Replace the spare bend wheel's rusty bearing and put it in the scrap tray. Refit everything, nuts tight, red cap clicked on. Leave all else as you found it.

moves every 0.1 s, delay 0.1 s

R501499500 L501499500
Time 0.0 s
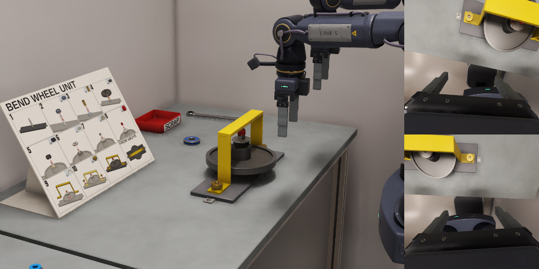C520 R580611663500600500533500594110e654554690 L551622602500600500533500594110e610555552

R501496500 L501496500
R501490500e500491500 L501490500e500491500
R501482500e500482500 L501482500e500482500
R501478500e500477500 L501477500e500477500
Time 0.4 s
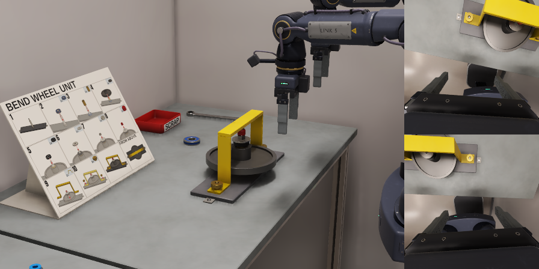C520 R580608663500600500533500594110e654553690 L550619602500600500533500594110e610554552

R501480500e500478500 L502480500e500478500
R501487500e500485500 L501487500e499485500
hold
hold
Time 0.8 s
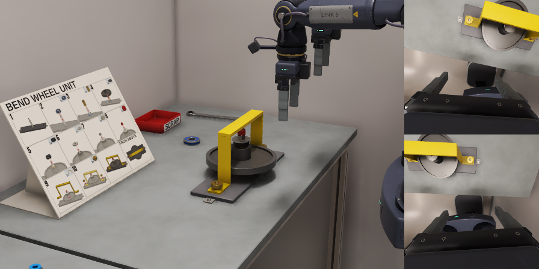C520 R580601663500600500533500594110e654545690 L550613602500600500533500594110e610546552

hold
hold
hold
B502507496
B505521488
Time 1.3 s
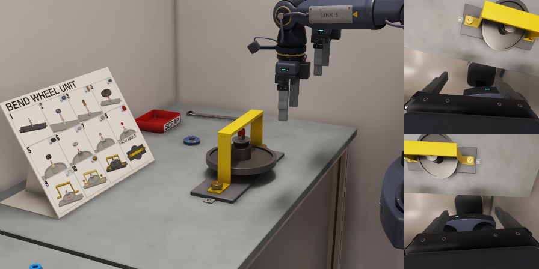C520 R580601663500600500533500594110e654545690 L550613602500600500533500594110e610546552

B509537480
B511548474
B513552471
B513552470
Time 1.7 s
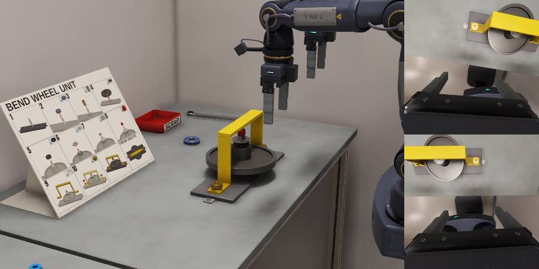C520 R574601654500600500539500592110e650545679 L540613595500600500539500592110e599546543

B511546474
B508534481
B505519489
hold
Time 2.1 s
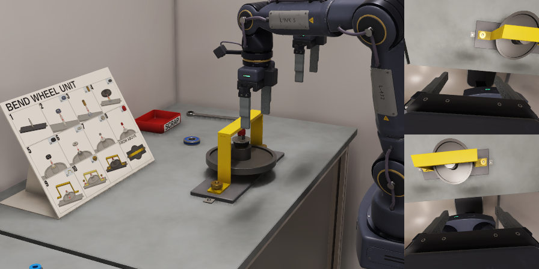C520 R567601645500600500545500589110e644545663 L530613588500600500545500589110e583546532

hold
R502499500
hold
hold
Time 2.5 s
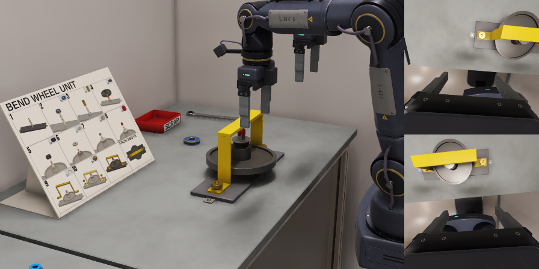C520 R568601646500600500546500589110e644545662 L530613589500600500546500589110e582546531

hold
hold
R497503507499515498500 L495508505498498497500
R493507513497531496500 L488518510497496493500
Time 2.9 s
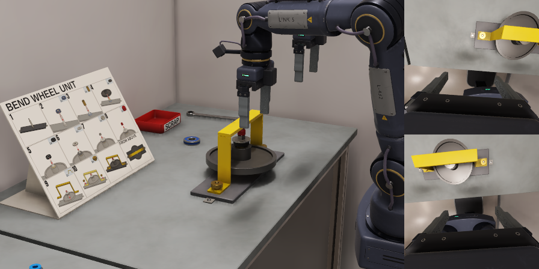C520 R567601645500600500547500588110e644545662 L529613589500600500545500589110e582546531

R489509518495540495500 L481528516495494489500
R489509519494542496500 L478532518494493487460
R489509520494543496500 L477535520494492486460
R490509519494543497460 L477535520495492486460
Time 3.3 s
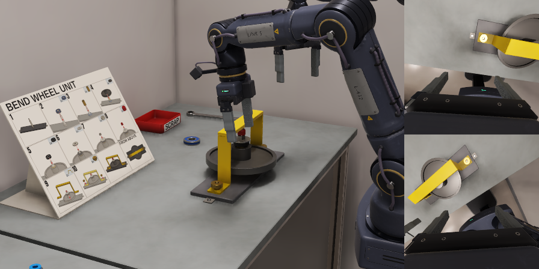C520 R563605652505600492584500555110e639545662 L522623595515599494539500592110e568549544

R490509518493542499460 L477534519496493486460
R490509519493544500460 L477536519496493486463
R490509519493544501500 L480538516497493488500
R489509519493544502460 L485540513498494491500
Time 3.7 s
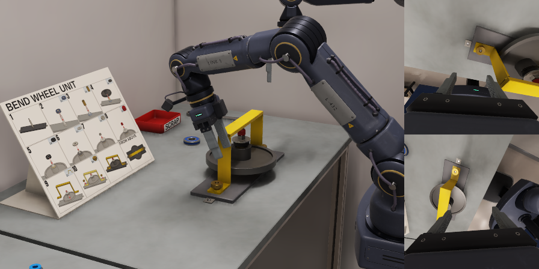C520 R558609660499598481600500495096e637546664 L512638603536593489528500596070e549563560

R490509519493543503500 L491535508499497494500
R490509519494543504500 L496528503
R490509518495543505500 L500515501500500500500
R489509518496543506500 L501505499
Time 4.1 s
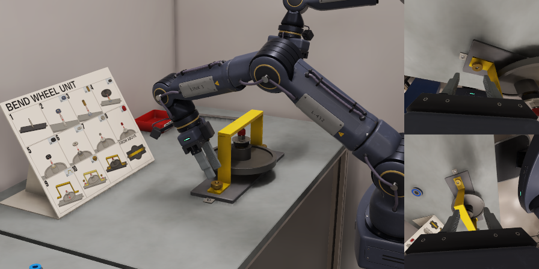C520 R553614669479595478572500430056e640546665 L507654607546588489523500597056e539576568

R489510518497542507500
R489513519498543507500
R490522519499543507500
R490532517499539507500
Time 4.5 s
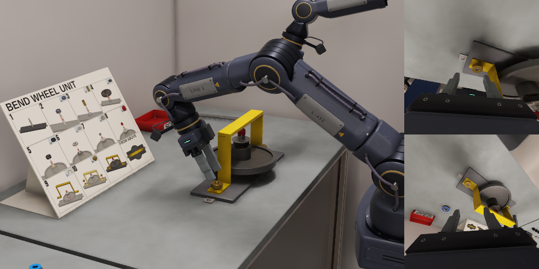C520 R548619678460592493517500401056e645545664 L507654607546588489523500597056e539576568

R492542511500530506500e479498485
R495549507501520504500e467498476
R499551503501510502500e462501477
R501549501e462506487
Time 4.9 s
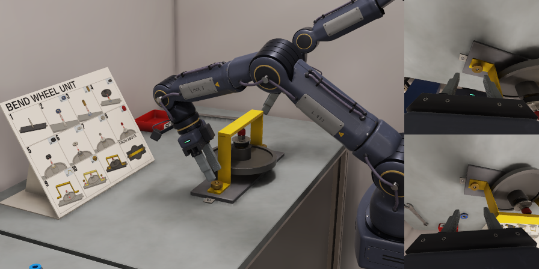C520 R544638682454588510479500402056e637544658 L507654607545588489523500597056e539576568

R502542501e468508495
R502531500e476507500
R502517499500500500500e485505500
Re493502498
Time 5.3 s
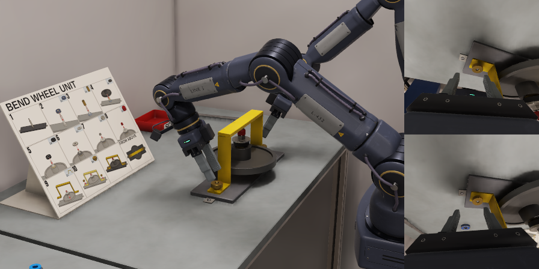C520 R545654682454588510478500403056e624547654 L507654607545588489523500597056e539576568

hold
R501499500
hold
hold
hold
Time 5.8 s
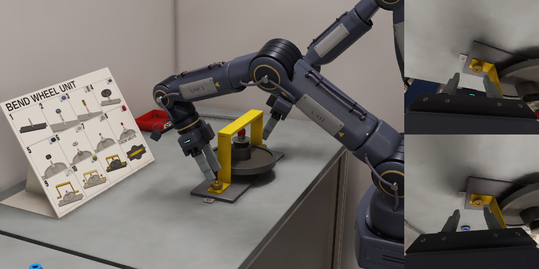C520 R545654682454588510477500403056e623547654 L507654607546588489523500597056e539576568

hold
hold
R501498499 L502499500
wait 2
L501499499
hold
R501500498500500500494 L501501500500500500494
R497505494e491502493 L504510506500499500500
